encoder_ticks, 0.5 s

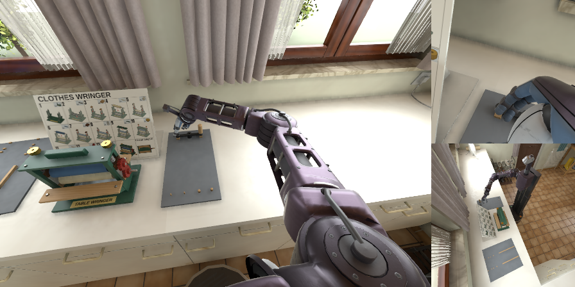R joints 74 38 -78 81 58 -58 84, 644 -123 120, 7 50 -87, 89 -42 -16, 34, tips 13 16 104, 20 63 105, 5 63 105, -8 34 55, -18 33 50. Torso joints 775. Base. Head -28 46. Camera 123 -40 563, 61 -32 -72, -47 -88 0
2895,2478,1166,2965,2703,1389,3005,34,13,16,104,20,63,105,5,63,105,-8,34,55,-18,33,50,775,0,0,2048,1730,2572

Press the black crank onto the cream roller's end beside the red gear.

2986,2350,1059,2685,2668,1334,2720,34,13,16,104,20,62,105,5,63,105,-8,34,55,-18,33,49,775,0,0,2048,1730,2572
